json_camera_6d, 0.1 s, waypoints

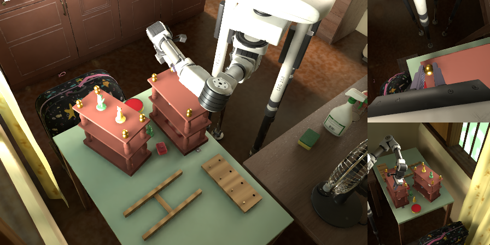R -47 -241 1447, 23 43 87, 58 66 -48, 21. Base. Camera 1276, 5 -61 -79
{"arm": {"position": [-0.047, -0.241, 1.447], "rotation": [0.784, -0.614, 0.091, 0.576, 0.665, -0.476], "gripper": 0.021}, "base": [0.000, 0.000, 0.000]}

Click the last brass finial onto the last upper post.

{"arm": {"position": [-0.048, -0.235, 1.455], "rotation": [0.788, -0.609, 0.091, 0.573, 0.671, -0.470], "gripper": 0.000}, "base": [0.000, 0.000, 0.000]}
